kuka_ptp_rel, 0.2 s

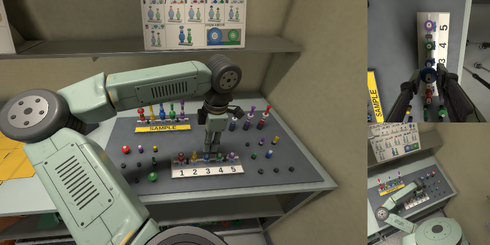R joints -56 109 71 125 64 94 11, 577 -71 137, 0 0 -100, -99 -11 0, 29. Torso joints 559. Base. Camera 239 3 535, 74 3 -67, 4 -100 0

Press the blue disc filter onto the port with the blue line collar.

PTP_REL {A1 0.04, A2 -0.11, A3 0.36, A4 0.25, A5 0.31, A6 -0.30, A7 -0.13}
GRIP(17.7)
